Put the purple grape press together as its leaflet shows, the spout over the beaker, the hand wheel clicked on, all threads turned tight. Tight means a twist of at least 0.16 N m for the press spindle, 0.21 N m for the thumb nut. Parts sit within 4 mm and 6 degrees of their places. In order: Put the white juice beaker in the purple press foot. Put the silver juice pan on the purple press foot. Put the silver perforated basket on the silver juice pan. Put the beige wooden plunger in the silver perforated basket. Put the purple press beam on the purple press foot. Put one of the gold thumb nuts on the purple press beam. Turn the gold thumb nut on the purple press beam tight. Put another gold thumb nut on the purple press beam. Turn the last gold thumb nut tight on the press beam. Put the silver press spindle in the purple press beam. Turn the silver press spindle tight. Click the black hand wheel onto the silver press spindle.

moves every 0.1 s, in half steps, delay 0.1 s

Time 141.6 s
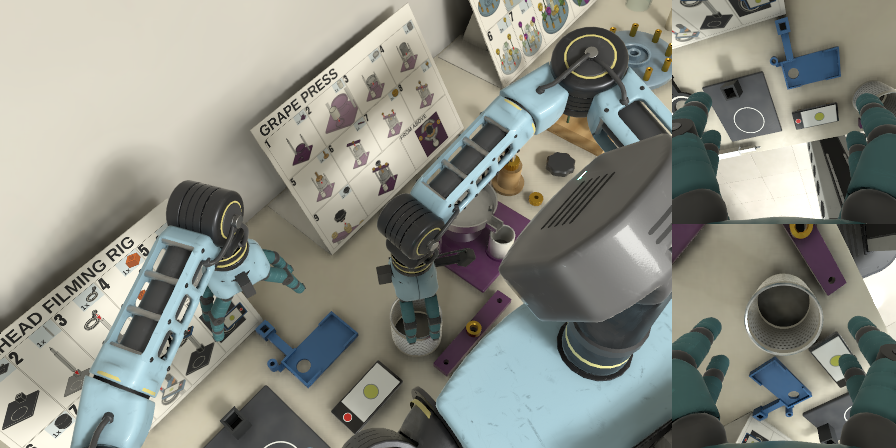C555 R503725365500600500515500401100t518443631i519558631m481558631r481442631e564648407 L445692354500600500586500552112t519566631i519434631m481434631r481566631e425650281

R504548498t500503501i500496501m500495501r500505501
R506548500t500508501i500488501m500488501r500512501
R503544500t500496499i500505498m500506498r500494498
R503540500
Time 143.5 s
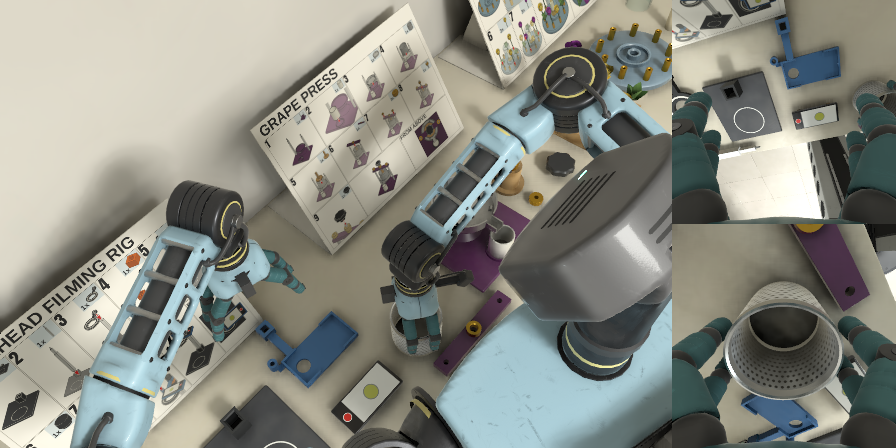C555 R504740365500600500515500401080t518453631i519549631m481548631r481453631e561656407 L445692354500600500586500552112t519566631i519434631m481434631r481566631e425650281

Rt501500500i500496500m500499500r500506500
Rt500499500i500496500r500501500
Rt500503500m500495500r500505500
Rt500511500i500486500m500484500r500515500
Rt500517499i500476499m500474499r500526498
R503494500t500519499i500472498m500471498r500529497
R503476500
R504448501m500472497
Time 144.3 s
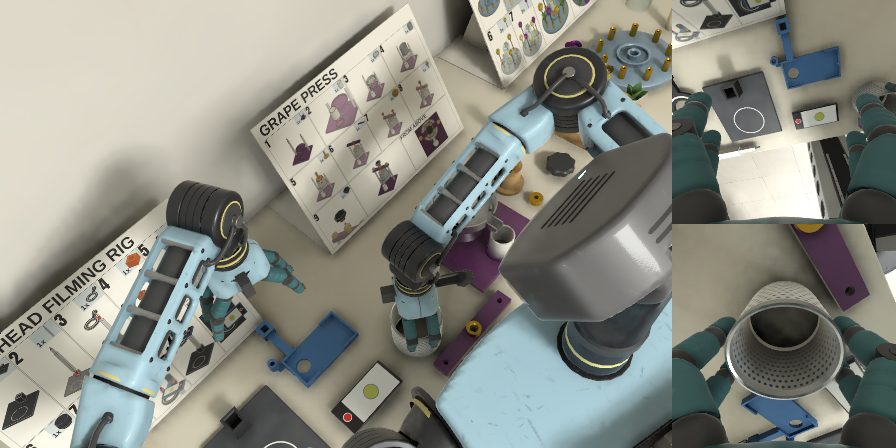C555 R504739365500600500515500401074t519456631i519546631m481546631r481456631e562655407 L445693354500600500586500552112t519566631i519434631m481434631r481566631e425650281

R506414503
R506388505
R507374512
R510368518
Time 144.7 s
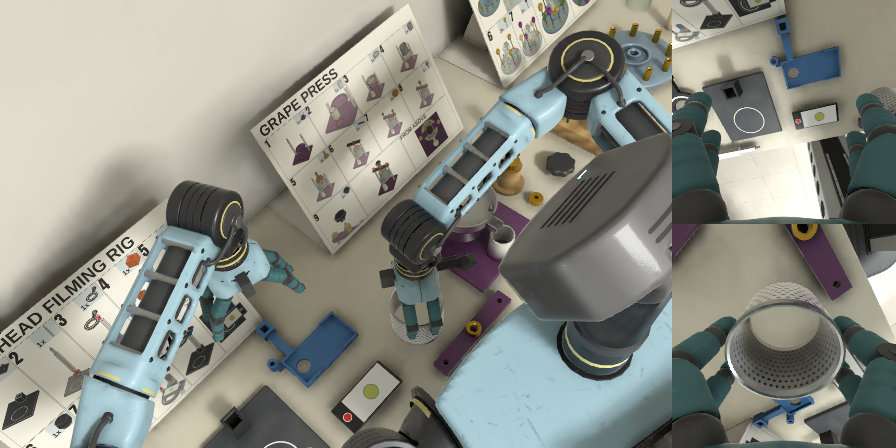C555 R504725366500600500515500401074t519456631i519546631m481546631r481456631e565650407 L445693354500600500586500552112t519566631i519434631m481434631r481566631e425650281

R515370528
R521372536
R526378549
R532384560
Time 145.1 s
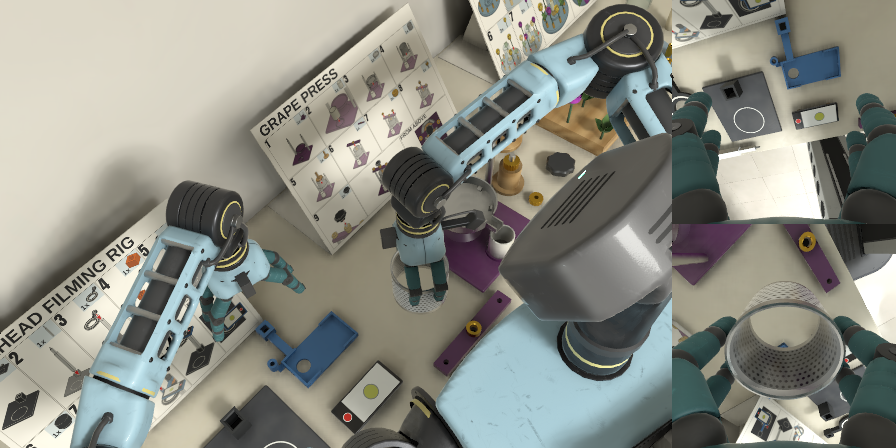C555 R506704371499600500515500401074t519456631i519546631m481546631r481456631e572642408 L445693354500600500586500552112t519566631i519434631m481434631r481566631e425650281

R539394572
R544404582
R548420595
R554434603
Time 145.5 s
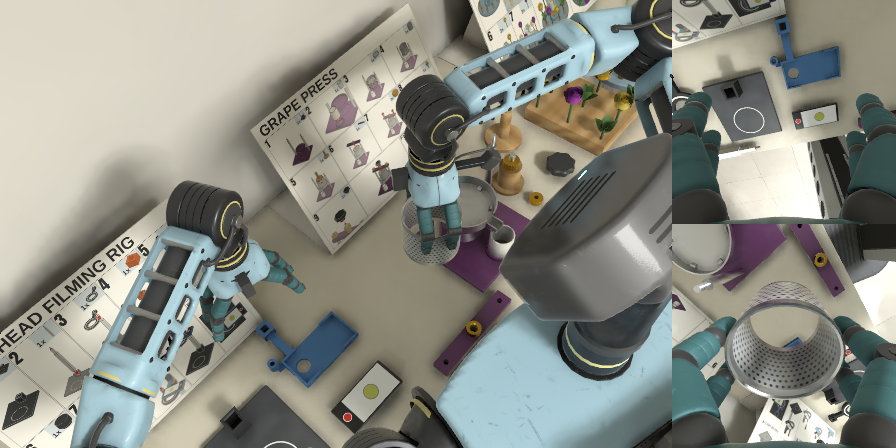C555 R512687383499600500515500401074t519456631i519546631m481546631r481456631e583637409 L445692354500600500586500552112t519566631i519434631m481434631r481566631e425650281

R557450611
R559464616e567506502
R560486617
R559510613
